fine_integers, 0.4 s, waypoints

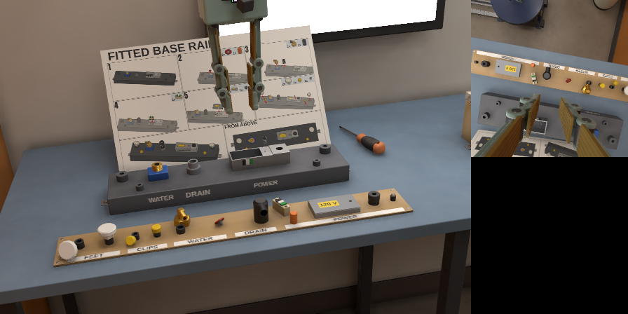R 439 -667 274, -2 0 -100, 100 4 -2, 40. Base. Camera 604 395 677, -12 -89 -45, -98 17 -6
43915,-66679,27369,-21594,-22579,172,3981,0,0,0

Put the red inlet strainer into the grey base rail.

46404,-67041,26956,-23704,-20667,19,3981,-16,-2,-1
